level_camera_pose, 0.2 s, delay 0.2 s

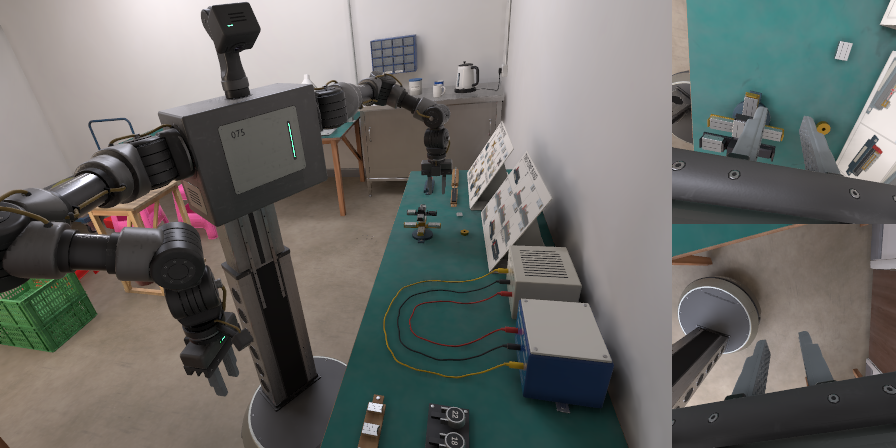R -282 563 502, 0 100 0, -27 0 -96, 33. L 311 628 1378, 0 100 -1, 96 0 -27, 37. Base. Camera 780, -6 46 88, 99 13 0
R429641375500600500473500404033 L578657595500600499596500473037 B500500500

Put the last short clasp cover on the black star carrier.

R430641375 L599664605500600500598500478037
